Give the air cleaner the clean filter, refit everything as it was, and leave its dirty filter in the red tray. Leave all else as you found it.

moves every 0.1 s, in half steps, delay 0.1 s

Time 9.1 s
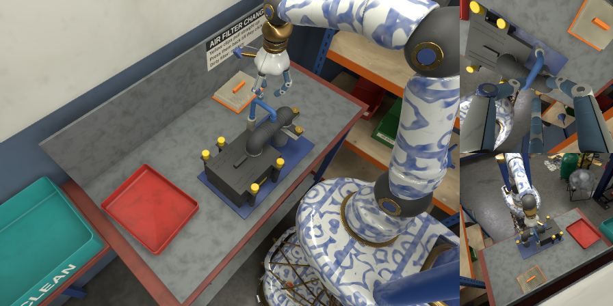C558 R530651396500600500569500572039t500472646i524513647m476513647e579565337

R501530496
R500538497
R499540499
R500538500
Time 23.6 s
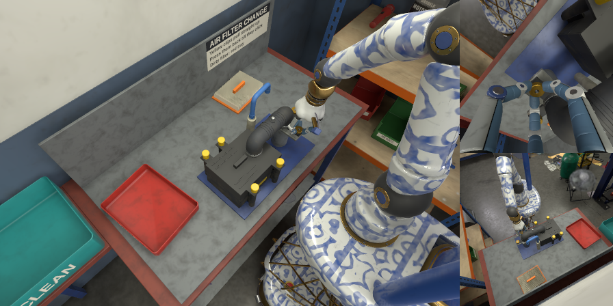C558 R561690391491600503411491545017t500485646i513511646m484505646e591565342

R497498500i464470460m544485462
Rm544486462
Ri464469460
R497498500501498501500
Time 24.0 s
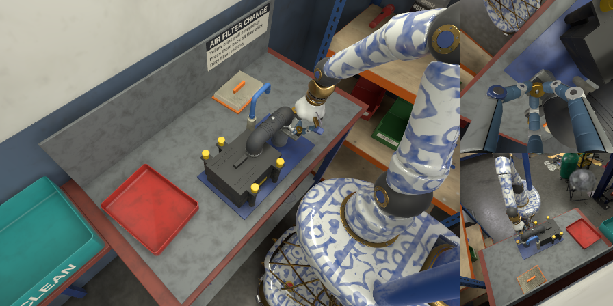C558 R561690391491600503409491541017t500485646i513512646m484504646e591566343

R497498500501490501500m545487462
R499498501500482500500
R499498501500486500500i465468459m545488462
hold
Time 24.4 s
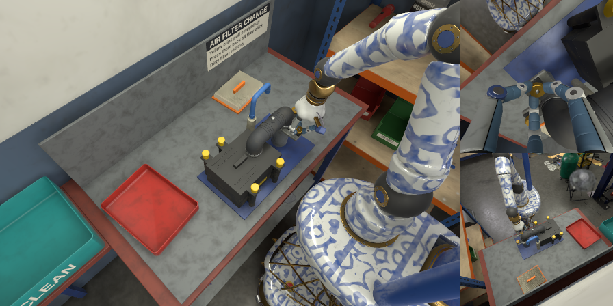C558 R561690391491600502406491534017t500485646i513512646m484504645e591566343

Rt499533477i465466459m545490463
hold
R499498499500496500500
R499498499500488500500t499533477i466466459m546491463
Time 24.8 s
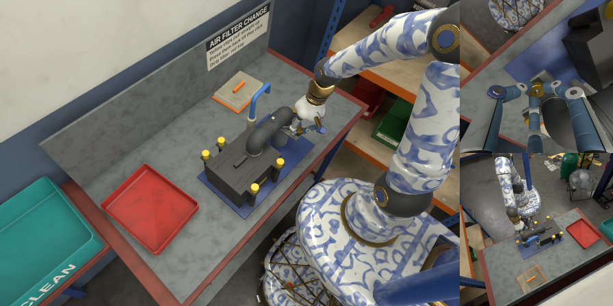C558 R561690391491600502406491533017t500485646i513512646m484504646e591566343

R497498500499482501500
R497498500499486501500
R497498494
R497498489500498500500t500533476i452486461m531472464
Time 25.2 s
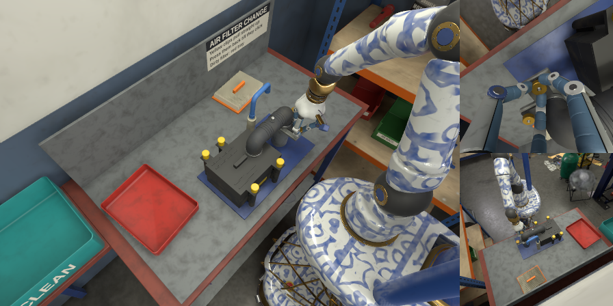C558 R562690394490600502404490526013t500491643i510485636m502517642e592566344

R491494481t500527480i467501478
Rt500519488i474499484m521475475
Rt500507496i491499496m508491494
Rt500500499i500500499m500501500
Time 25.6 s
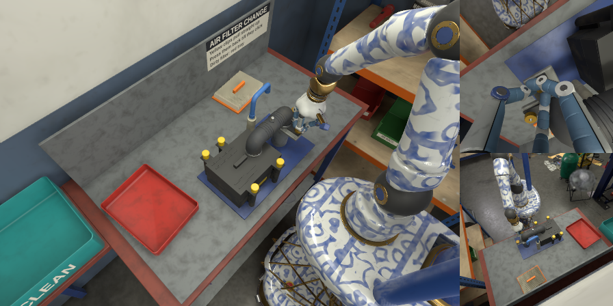C558 R562690394491600502404490525012t500492643i509484636m502516642e592566344

Rt500500498i502501499m500502499
Rt500501498m502502498
R491500486t500502498i500503500m504501497
Rt500498499i503508503m500504498
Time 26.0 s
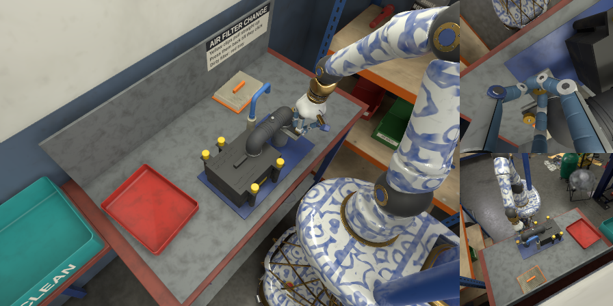C558 R561689393490600502404490525018t500486644i513484636m493516645e592566343

Rt500490501i508515507m490503500
Rt500487501i508520508m487503500
Rt500487502i510520508m487502500
Rt500495502i509516506m487502501
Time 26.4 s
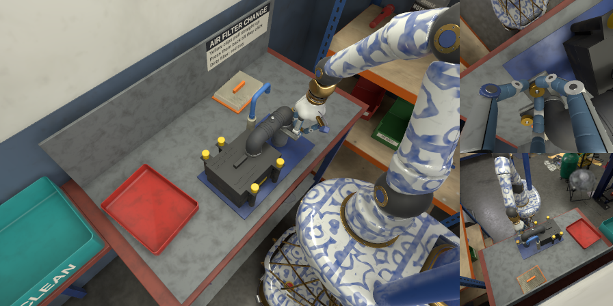C558 R561689391490600502404490525030t500474645i521503644m483513644e591566343

Rt500501501i503511503m488501501
Ri499506501m491501502
Ri497502500
Rm500500501
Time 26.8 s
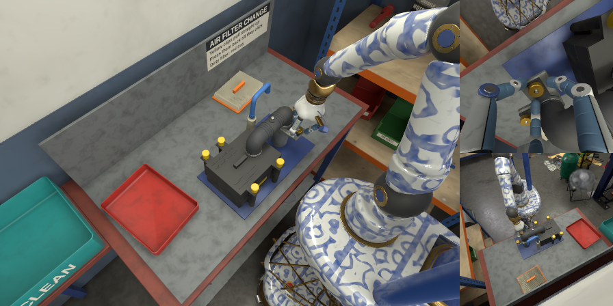C558 R560689391490600501404490525041t500474646i523513647m471514646e591566343

Rm505499500
Rm507499500
hold
hold
hold
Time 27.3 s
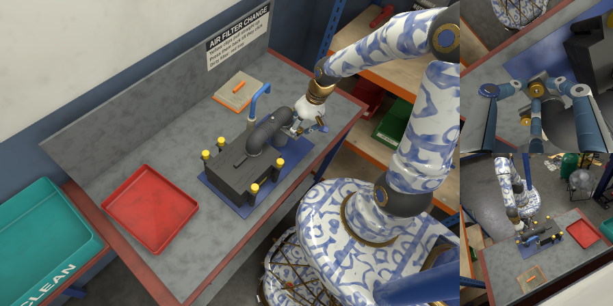C558 R561689391490600501404490525036t500474646i522513647m477513647e591566343

R500498500503514503500
R500498497506528505500
R501498496506532505500
R500500497504534507500
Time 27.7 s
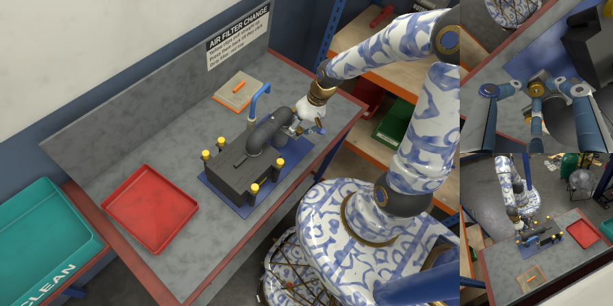C558 R561689391488599506409487540036t500474646i522513647m477513647e592565341

R501500499504534507500
R501498499506530505500
R500498497503518503500
hold
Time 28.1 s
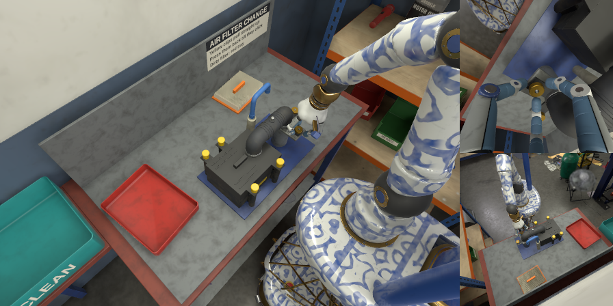C558 R561689391486598512420482557036t500474646i522513647m477513647e592564338

hold
R504496523500504500500t500502500i498499500m502499500
R507494537500506500500t500503499i494497498m505497498
R512500514t500513495i482490492m517490492
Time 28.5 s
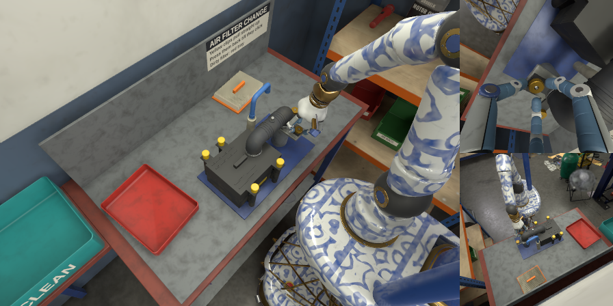C558 R561688395486598512422482560032t500476646i521512647m479512646e592564340

R516508480t500502500i496498499m503498499
R518512460t500509497i487490493m511493495
R515514457500500500500t500494503i505497501m492504504
R496506469i506490501
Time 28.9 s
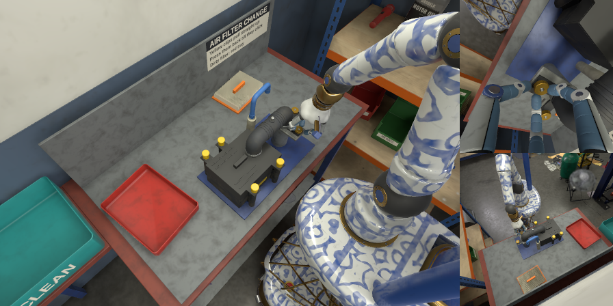C558 R563690390486598513422480560025t500483644i515524646m485508644e593563337

R474498484i506487501m494505503
R459490500i503492500
R458490510i501497500m504503500
R481492521i499500500m507502499
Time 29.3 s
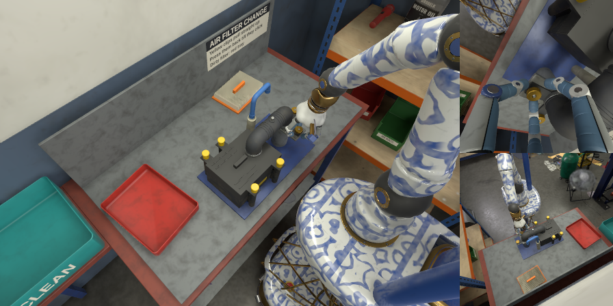C558 R557689389486598513422481560033t500477646i521510646m475512648e590564337

R511494529i499501500m506500499
R527496536m503500499
R528500534t500505499
R524506506m500499500
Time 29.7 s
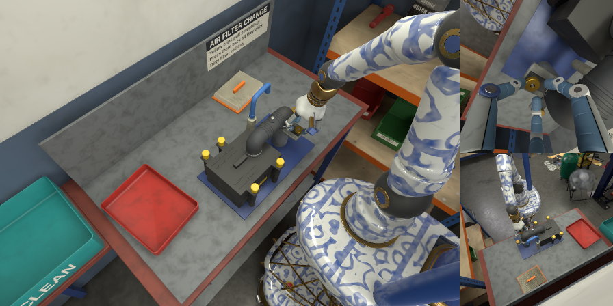C558 R561688395486598512422481560032t500475647i520511646m480512646e591565340

R520510475t500504499
R517512458t500501500
R513514457t500499500i500495500
R492504473t500499500i497493499
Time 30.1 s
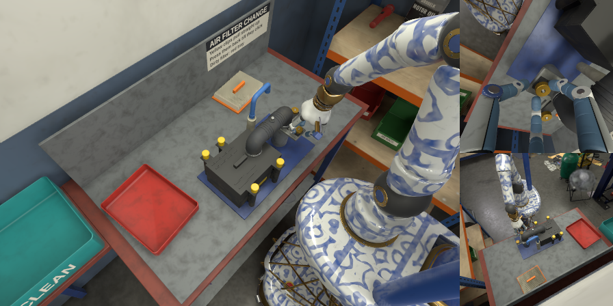C558 R564690389486598513422481560032t500478647i522515647m480511647e593563337

R469492493i498495499
R456488506i500498500
R459488511m506502499
R482490519m509501498
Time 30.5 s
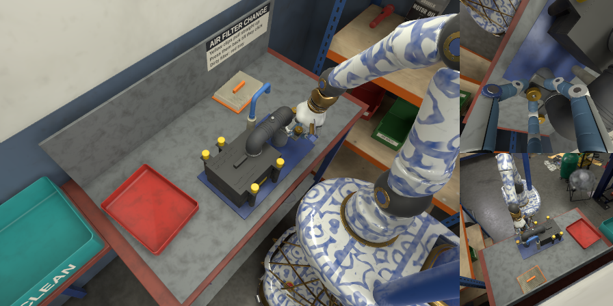C558 R557688389486598513422481560033t500477647i520511647m475511648e590564337

R510494531m507501498
R525496537m502501500
R529500533m500501500
R524506506t500506498
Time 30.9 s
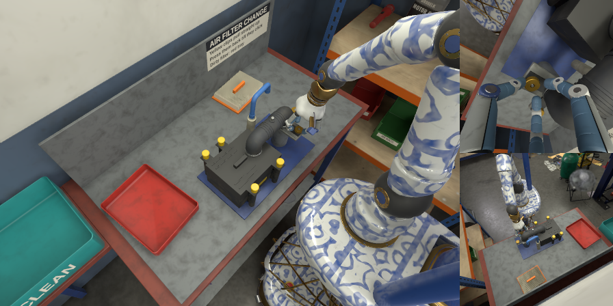C558 R561688395486598512422481560031t500474647i520511647m481512647e591564340

R520510475t500504499
R517512458t500501500
R511514459i500495499
R492504476t500499500i497493498
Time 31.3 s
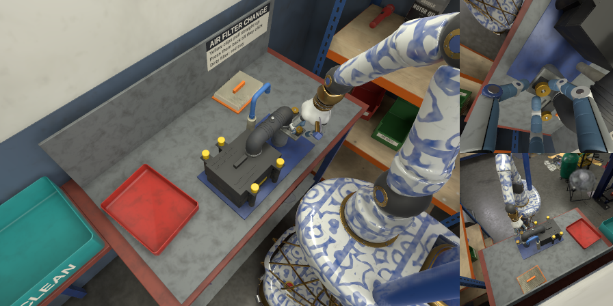C558 R564690389486598513422481560031t500478647i521515648m480512647e593563337

R469494493i498495499
R458488504i500498500
R458486510m506501499
R482490519m509501498
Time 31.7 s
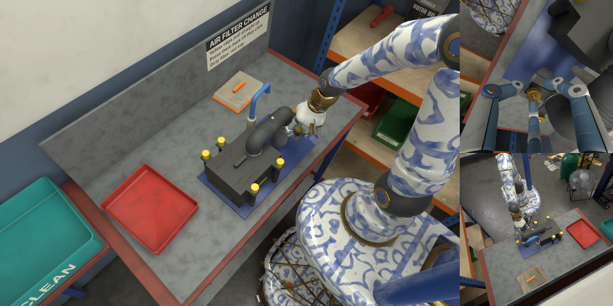C558 R557688389486598513422481560032t500477646i520511647m475511648e590564336

R510494531m507501498
R525498537m502501500
R528500534t500504499
R526506508t500506499
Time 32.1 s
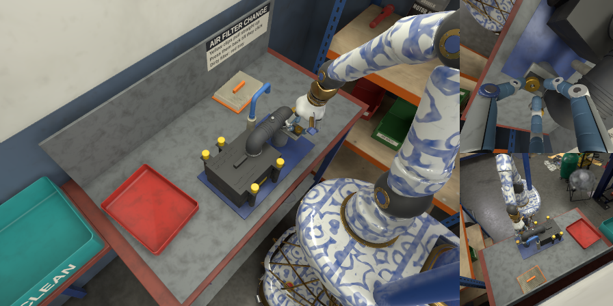C558 R561688395486598512422481560031t500474647i520511647m481512647e591564340

R522510474t500504499
R517512458t500501500
R511512459i500495499
R492504476t500499500i497493498
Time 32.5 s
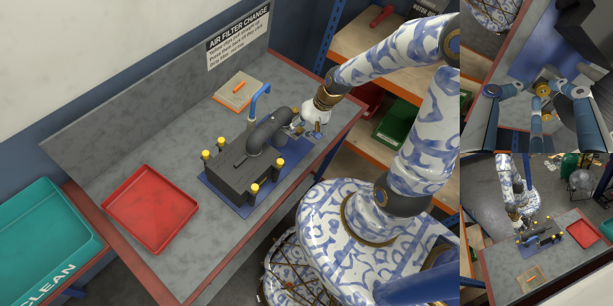C558 R564690389486598513422481560031t500478647i521515647m480512647e593563336

R469494493i498496499
R458488504i500498500
R458488510m505502499
R482490519m510503497
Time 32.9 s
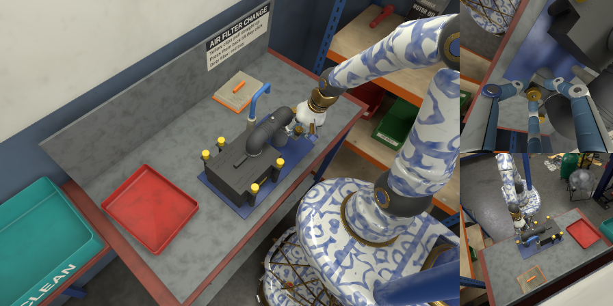C558 R557688389486598513422481560033t500477646i520511646m475511648e590564336

R510494531m507501498
R525496537m502501499
R528500534t500504499
R524506506t500506498
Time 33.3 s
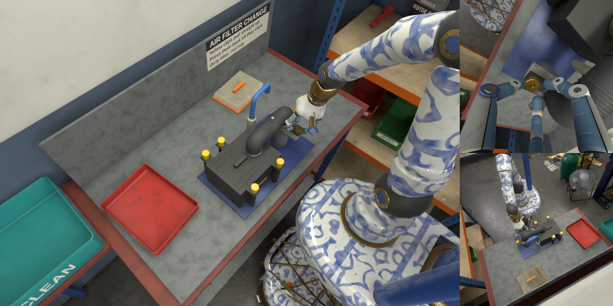C558 R561688395486598512422481560031t500474647i520511647m481512646e591564339

R522510474t500504499m499500501
R518512460t500501500
R513512460i500495500
R494502486i497493499m500499500
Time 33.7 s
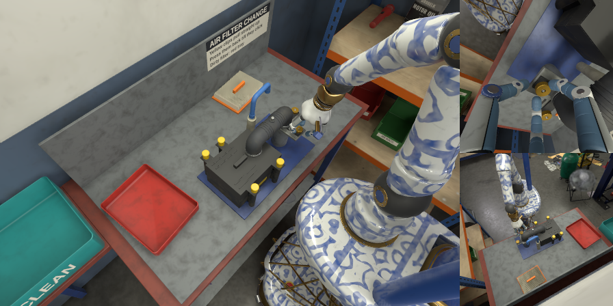C558 R564690389486598513422481560032t500477646i522515648m480512647e593563336

R474490514i498494498
R478492518i500498499
R492496506
hold
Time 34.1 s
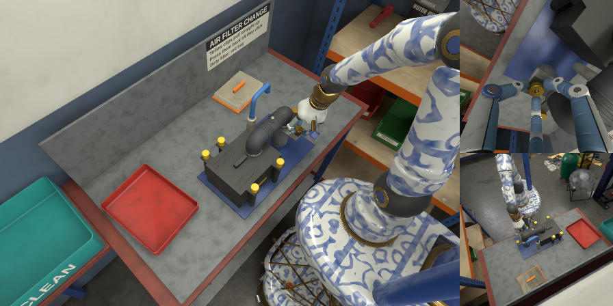C558 R561689391486598512422481560029t500477646i520511646m480511647e591564337

hold
R504496523500498500500
R508494538500496500500
R513500515500496500500
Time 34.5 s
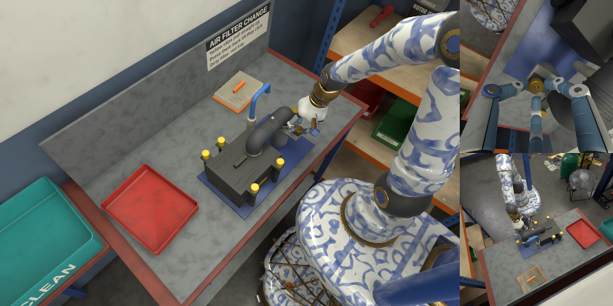C558 R561688395486598512421481559030t500477647i520512646m480511647e592564339

R516508480
R517512458
R513512457i500495500
R493504475i497493499
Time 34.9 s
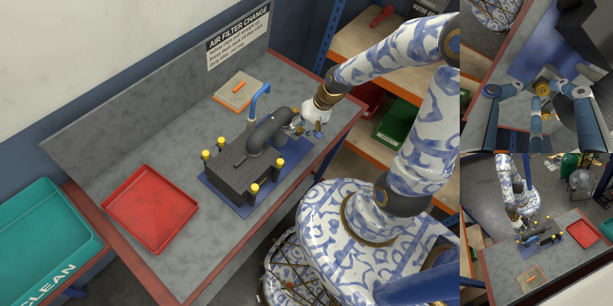C558 R564690389486598512421481558032t500477647i522515647m480511647e593563336

R469494493i498495499
R456488503i500498500
R458488510m505502499
R482490519m510503498
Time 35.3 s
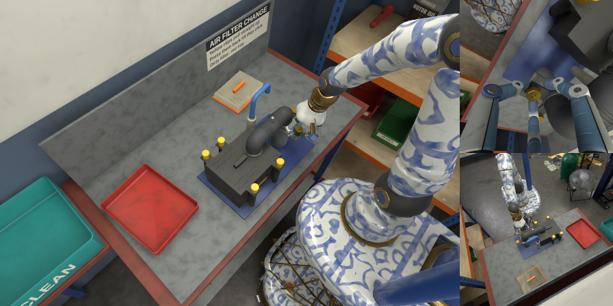C558 R557688389486598512421482558032t500477647i520511647m475511648e590564336

R511494529m507501498
R525496537m502501500
R528500534
R524506509t500506498
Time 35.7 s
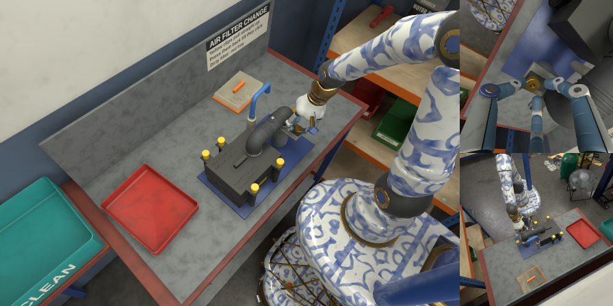C558 R561687395486598512421482558031t500475647i520511647m481512647e591564339

R522510477500500500500
R518512460t500501500
R513514457i500495500
R492504473t500499501i497493499
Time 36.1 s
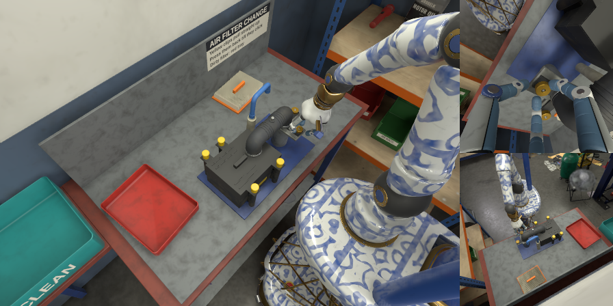C558 R564690389486598512421481558032t500478646i522515648m481512647e593563336

R469494493t500499500i498495499
R458488504i500498499
R459488509m505502499
R481490518m508501498
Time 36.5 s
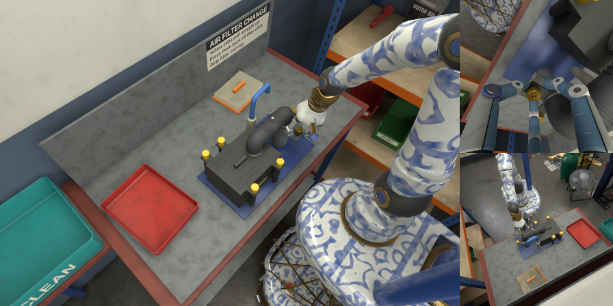C558 R557688389486598512421482558032t500477647i520511646m476512648e591564336

R510494531m507500498
R525496537m502501499
R528500534t500504499
R524506509t500506498m499500500
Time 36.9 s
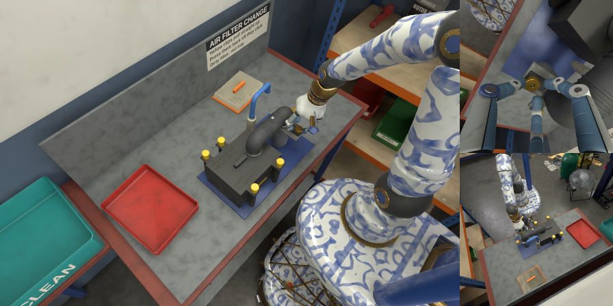C558 R561687395486598512421482558031t500474647i520511646m481512646e591564339

R522510477t500504499
R518512460t500501500
R513514457i500495500
R492504473i497492499
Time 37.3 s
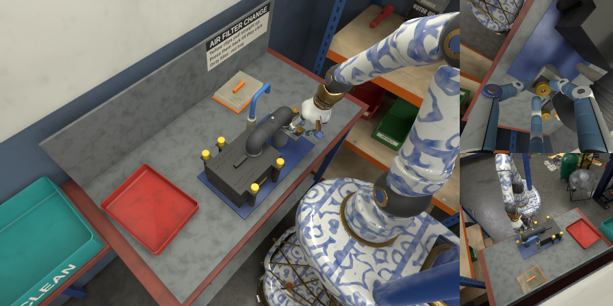C558 R564690389486598512421481558032t500478646i522515647m480512646e593563336

R469494493t500499500i498494499
R458488504i499498500
R458488510m505502499
R481490518i500501500m508501498
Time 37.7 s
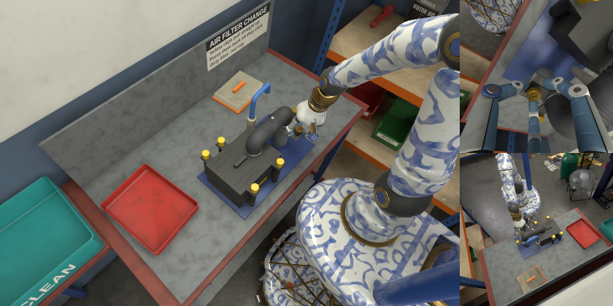C558 R557688389486598512421482558032t500477646i520511647m476511647e590564336

R510494531m507501499
R525496537m502501500
R528500534t500504499
R524506506t500506499
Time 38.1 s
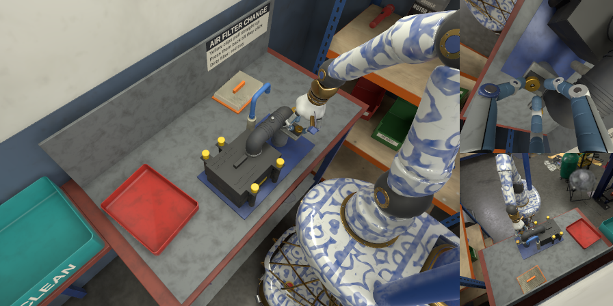C558 R561687395486598512421482558031t500474647i520511647m481512646e591564339

R522510477t500504499
R518512460t500501500
R513514457i500495500
R493504475i499490499
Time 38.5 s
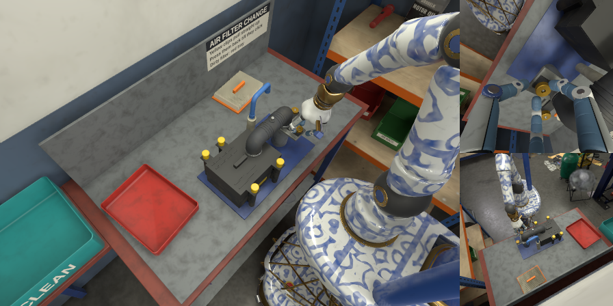C558 R564690389486598512421481558032t500478647i522515647m481512646e593563336

R469494493i498494499
R456488503i499498500
R458488510m505502499
R482490519i500501500m509501498
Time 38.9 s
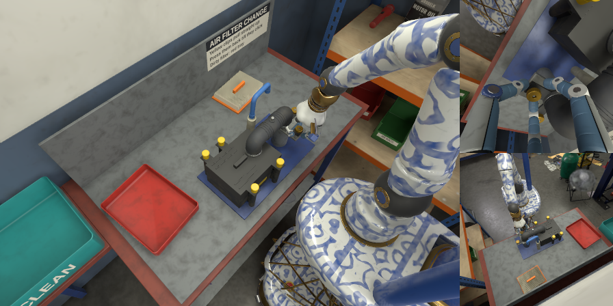C558 R557688389486598512421482558032t500477647i520511647m475512648e590564336

R510494531m507500498
R525496537m502501500
R528500534
R524506506t500506498
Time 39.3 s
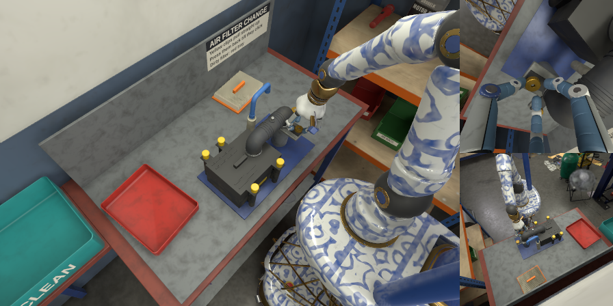C558 R561687395486598512421482558031t500475647i520511647m481512646e591564339

R519510477
R500506473t500501500
R487500482499500499500t500499500
R486496495493500493500i498495499
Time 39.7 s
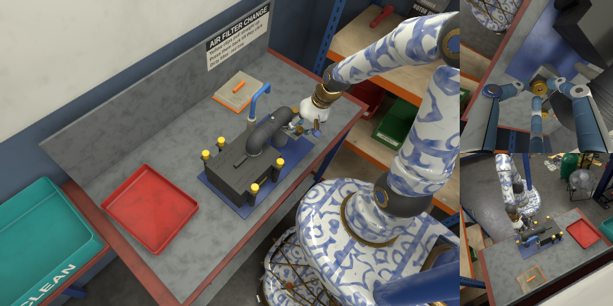C558 R561688391486598512421482558030t500478646i521512647m480512647e592564338

R493496502488500486500i499499499
R499498501491500489500
R500500500i500501500
hold
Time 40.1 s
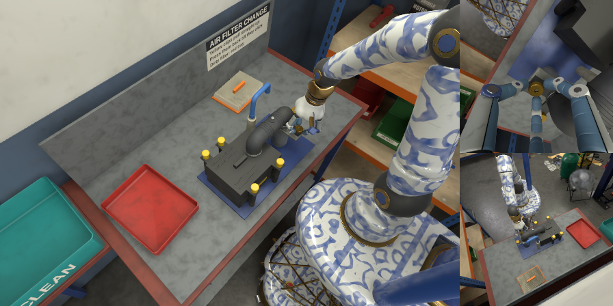C558 R561688391493600506420491559030t500477646i520511646m480512647e589565340

hold
Rt500502500i498499500m502498500
Rt500504500i496498500m504497500
Rt500504500m504497500
Rt500504500i496498500m505497500
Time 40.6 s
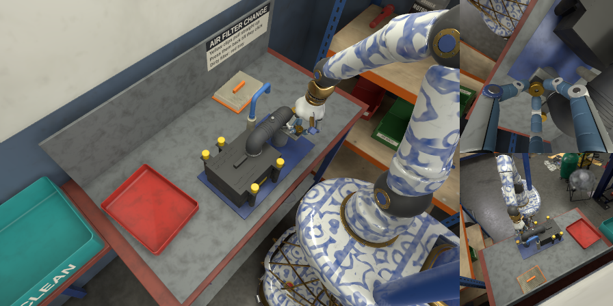C558 R561688391493600506420491559024t500480646i517510647m483510647e589565340

Rt500502500i496497500m502499500
Rt500502499i497498499m504498498
Rt500507497i491495495m510494494
Rt500512494i485492491m516491490
R500500500500498500500t500510495i488493493m513493493
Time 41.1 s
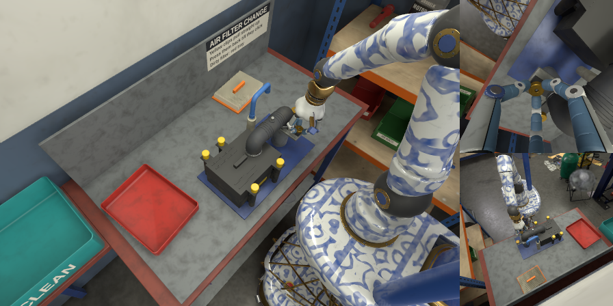C558 R560688391492600506420490559020t500481646i516509646m485509646e589565340

R500498500500488500500t500509496i488494494m512493494
R500494500500478500500
R500494500500474500500
R500494500500474500500
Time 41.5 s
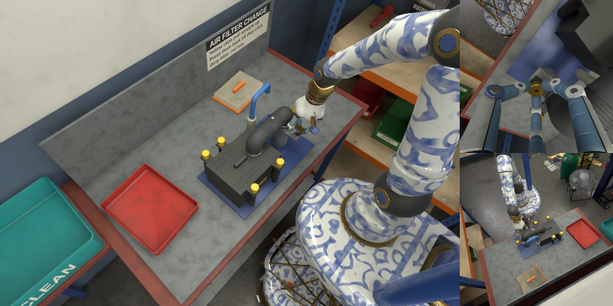C558 R560687391492600505414490550020t500482646i516509646m485509646e590565340

R500496500499484501500
hold
hold
R500486500
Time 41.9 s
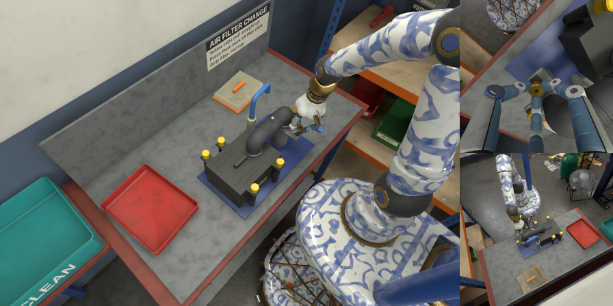C558 R560687391491600504409490541020t500482646i516509646m485509646e591565340

R503470503
R518466516
R535474536
R551502553500502500500t500510496i487493493m514492493e517508532
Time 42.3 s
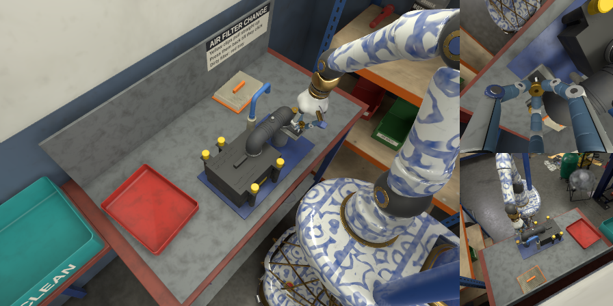C558 R563681394491600504409490541020t500482646i515509646m485509646e593564337

R562532563t500512495i485492492m516491492
R563550564t500513494i483491491m517490491
R560560562501500499500m517490490
R554570556
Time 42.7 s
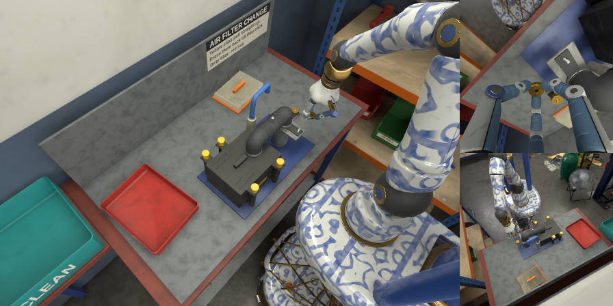C558 R576689407491600504410490542019t500482646i515509646m485508646e596569352

R548580548501502499500
R538588535
R526592525
R516580515503502497500
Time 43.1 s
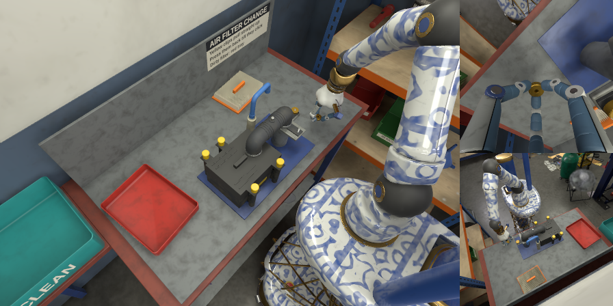C558 R585706417491600504410490543019t500482646i515508646m485508646e600580369

R506566505
R500548500
R500532500
R500514500t500511495i486493492m515492492
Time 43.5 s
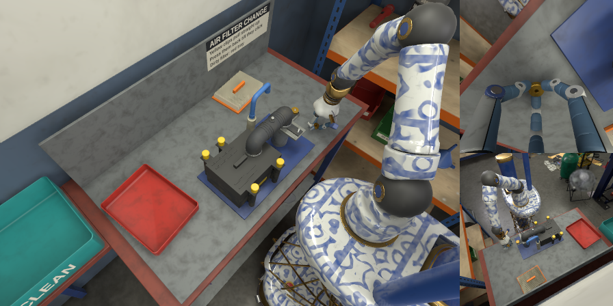C558 R586720418492600504410491543019t500482646i515508646m485508646e599587376

Rt500509496i487494493m513493493
Rt500510495i486492492m515491492
Rt500511495i484491491m516490491
Rt500512495i483491491m517489490
hold
R500502500t500509496i487493494m513492493
Rt500503499i496497498m505497498
Rt500499500i501500500m499500500
